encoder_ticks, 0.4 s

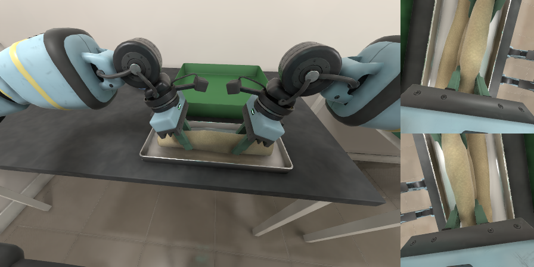R joints 137 36 -86 110 -74 77 -15, 488 -66 34, -2 34 -94, 100 0 -2, 28. L joints 138 36 -87 110 -74 76 -16, 489 62 35, -2 -35 -94, -100 0 2, 27. Torso joints 213. Base. Head 6 46. Camera 253 8 311, 69 7 -72, 10 -100 0
3604,2455,1070,3296,1204,2928,1872,28,3613,2455,1060,3295,1209,2910,1870,27,213,0,0,2048,2113,2570

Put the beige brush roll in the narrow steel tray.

3585,2417,1081,3179,1303,2995,1818,23,3603,2416,1055,3178,1315,2971,1808,23,214,0,0,2048,2113,2570
